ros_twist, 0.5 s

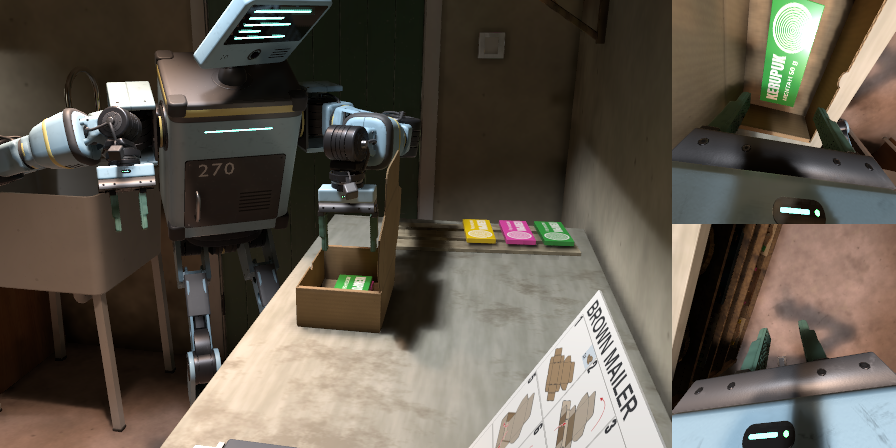R 438 -291 146, 41 -1 -91, 2 -100 2, 40. L 610 119 108, 2 2 -100, -51 -86 -3, 88. Base. Camera 1809 -360 556, -89 34 -30, 35 94 0

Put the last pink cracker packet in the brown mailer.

right_twist: {linear: {x: 0.000, y: 0.000, z: 0.000}, angular: {x: 0.00, y: 0.00, z: 0.00}}
right_gripper: {position: 0.040}
left_twist: {linear: {x: -0.248, y: 0.090, z: 0.025}, angular: {x: -0.01, y: 0.00, z: 0.03}}
left_gripper: {position: 0.089}
cmd_vel: {linear: {x: 0.000, y: 0.000}, angular: {z: 0.000}}
